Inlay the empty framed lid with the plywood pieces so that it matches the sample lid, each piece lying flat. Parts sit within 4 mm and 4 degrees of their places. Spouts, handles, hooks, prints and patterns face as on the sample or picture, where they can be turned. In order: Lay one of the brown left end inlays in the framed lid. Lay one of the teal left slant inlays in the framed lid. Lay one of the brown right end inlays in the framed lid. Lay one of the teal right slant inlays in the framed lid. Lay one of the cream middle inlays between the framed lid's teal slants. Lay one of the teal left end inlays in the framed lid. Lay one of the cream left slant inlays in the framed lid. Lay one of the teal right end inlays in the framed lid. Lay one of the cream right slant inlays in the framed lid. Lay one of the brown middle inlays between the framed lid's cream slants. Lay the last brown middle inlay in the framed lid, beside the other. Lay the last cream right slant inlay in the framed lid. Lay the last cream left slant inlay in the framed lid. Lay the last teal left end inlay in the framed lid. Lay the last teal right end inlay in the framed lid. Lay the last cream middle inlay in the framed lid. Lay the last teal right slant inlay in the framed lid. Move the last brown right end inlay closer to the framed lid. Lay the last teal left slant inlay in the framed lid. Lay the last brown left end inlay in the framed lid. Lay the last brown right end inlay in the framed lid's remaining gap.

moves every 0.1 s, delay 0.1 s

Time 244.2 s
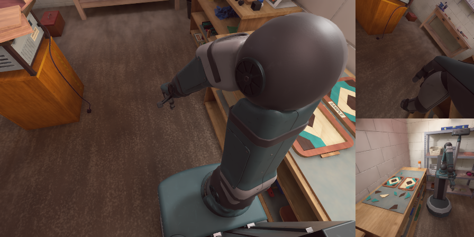C557 R488647364503600500457501590029t515516624i515577626m506543575e527530285 E487557

B534500499
B540500499
B545500498
B550500498
B555500498
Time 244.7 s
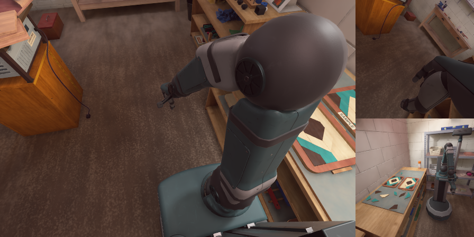C557 R489647364503600500457502590029t515516624i515577626m506543575e527530284 E487557

B559500498
B563500498
B566500498
B569500498
B570500497
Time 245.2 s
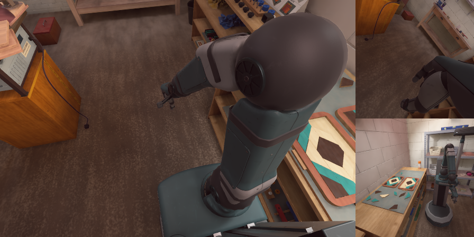C557 R489647364503600500457502590029t515516624i515577626m506543575e527530284 E487557

B571500497
B572500497
B573500498
B572500498
B570500497
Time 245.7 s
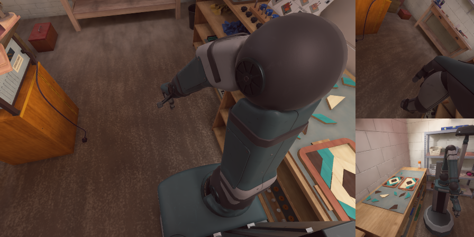C557 R489647364503600499457502590029t515516624i515577626m506543575e527530284 E487557

B568500497
B565500498
B562500498
B558500498
B553500498
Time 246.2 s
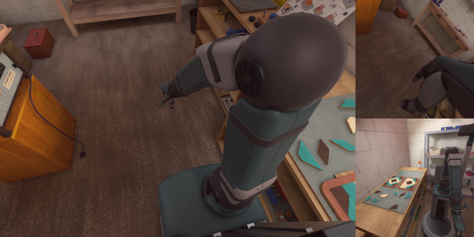C557 R489647364503600499457502590029t515516624i515577626m506543575e527530284 E487557

B548500498
B543500498
B538500499
B532500499
B525500499
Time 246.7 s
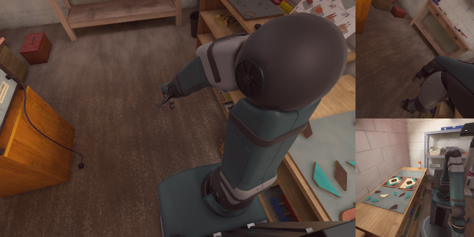C557 R489647364503600499457502590029t515516624i515577626m506543575e527530284 E487557

B518500499
B511500500
B505500500
B501500497
B500500490
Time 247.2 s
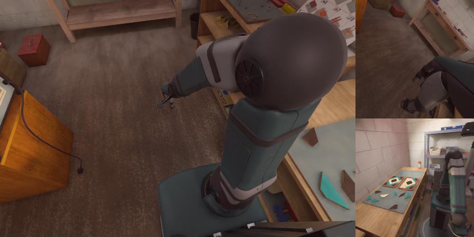C557 R489647364503600499457502590029t515516624i515577626m506543575e527530284 E487557

B500500481
B500500473
R501500500 B500500465
R501500500 B500500457
B500500449
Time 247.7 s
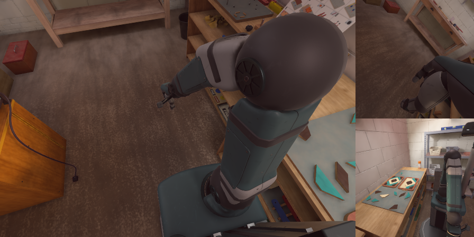C557 R489647364503600500457502590029t515516624i515577626m506543575e527530284 E487557

B500500443
B500500438
R501500500 B500500432
B500500428
B500500424
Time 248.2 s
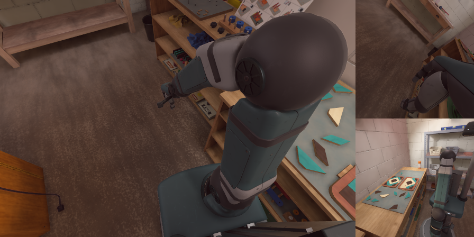C557 R489647364503600500457502590029t515516624i515577626m506543575e527530284 E487557

B500500421
B500500419
B500500418
B500500418
B500500418
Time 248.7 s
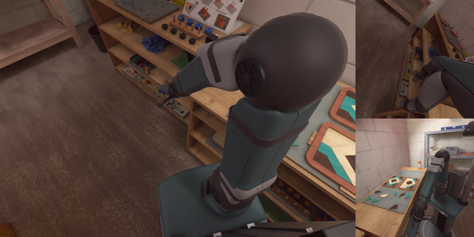C557 R489647364503600499457502590029t515516624i515577626m506543575e527530284 E487557

B500500419
B501500422
B501500425
B500500428
B500500433
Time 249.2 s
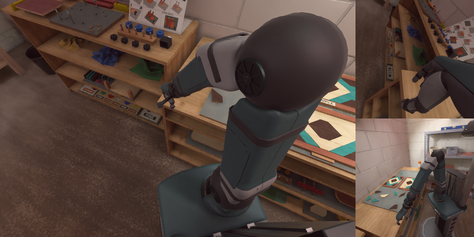C557 R489647364503600499457502590029t515516624i515577626m506543575e527530284 E487557

B500500439
B500500446
B500500452
R500499500 B500500459
B500500466
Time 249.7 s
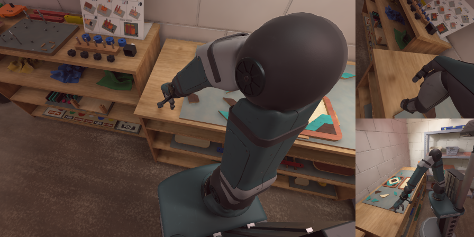C557 R489647364503600499457502590029t515516624i515577626m506543575e527530284 E487557

B500500474
R500500500 B500500482
B500500491
B502500493
R500500500 B508500482
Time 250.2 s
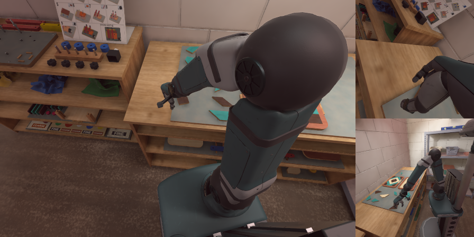C557 R489647364503600499457502590029t515516624i515577626m506543575e527530284 E487557

B516499463
B522499448
R501501502 B525499443
B524499446
B519499456
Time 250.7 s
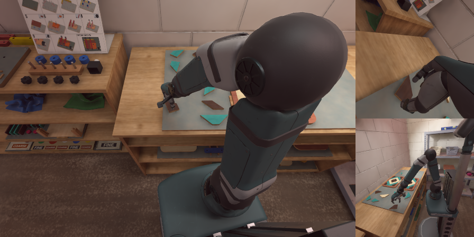C557 R489647364503600500457502590029t515516624i515577626m506543575e527530284 E487557

B511499474
R500499498
R499499497
hold
hold
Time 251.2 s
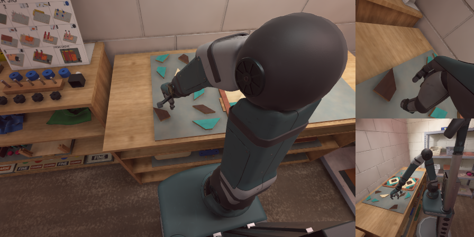C557 R489647364503600499457502590029t515516624i515577626m506543575e527530285 E487557

hold
hold
R498495508499503501500t501496500i500504500 B500500500
R496491518497506503500t501489500i500511500
R493494530496510505500
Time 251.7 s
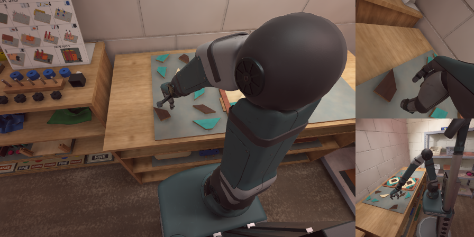C557 R488646365502600499459502591030t515515624i515578626m506543575e527530285 E487557

R491498539495513506500t500493500
R489503544494514507500
R489506544495515507500
R490509545495515507500
R490511545495515507500
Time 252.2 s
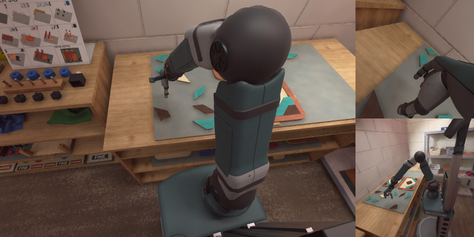C557 R482646388488599489483509598045t515505625i515588626m506543575e520537304 E487557

R490513546495515507500
R490515546495516507500
R490519545495515507500
R490522542496514506500
R493524531498510505500
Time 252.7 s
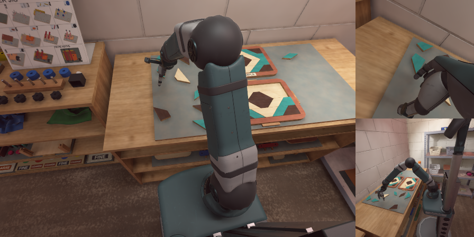C557 R475655412472595484510519598045t515505625i515588626m506543575e514552325 E487557

R496523519499506503500
R499513508500503502500
R500504503
hold
R501500500500500500500
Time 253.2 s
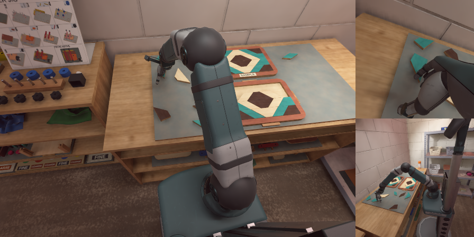C557 R473662419467593485517522596045t515505625i515588626m506543575e513558330 E487557

hold
R500501499
R501506499
R501511500
R501513500
R502512500
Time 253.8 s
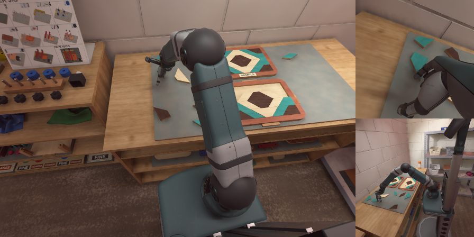C557 R474665419467593485518522596045t515505625i515588626m506543575e513559331 E487557

R506508502500500499500
R511503504
R514500506500500498500
R516499508499499498500
R515500510499499498500
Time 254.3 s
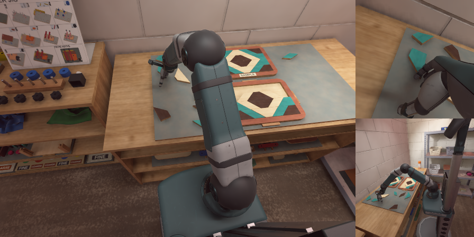C557 R479668421469594484518522596045t515505625i515588626m506543575e514561334 E487557

R515500511500500498500
R514500512500500498500i500500499
R513500513
R512500514500500498500
R511500515
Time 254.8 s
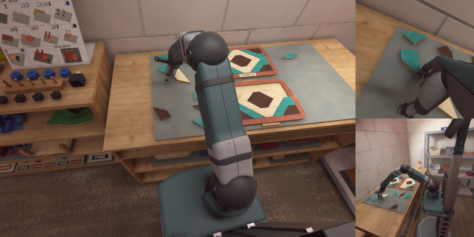C557 R486668427472595484518522596045t515505625i516587625m506543575e517564337 E487557

R509500516500499499500
R507500517500499499500
R506500518500500499500
R505500518
R503500517500500499500
